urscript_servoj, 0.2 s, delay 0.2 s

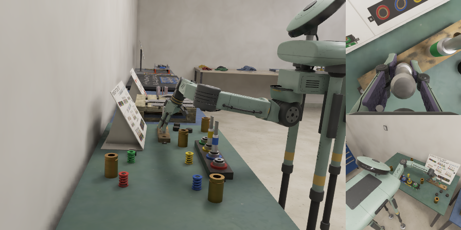R joints -18 100 89 106 -78 -76 -61, 710 -331 62, 37 -21 -91, -50 -87 0, 24. Torso joints 605. Base. Camera 806 1280 485, -9 -97 -22, -100 8 5
servoj([-0.3220, 1.7468, 1.5459, 1.8583, -1.3679, -1.3223, -1.0631])
rq_move(204)
set_torso([0.605])
set_base([0.000, 0.000, 0.0000])

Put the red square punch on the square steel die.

servoj([-0.3239, 1.7786, 1.5200, 1.8484, -1.4075, -1.3346, -1.0503])
rq_move(255)
set_base([0.000, 0.000, 0.0001])
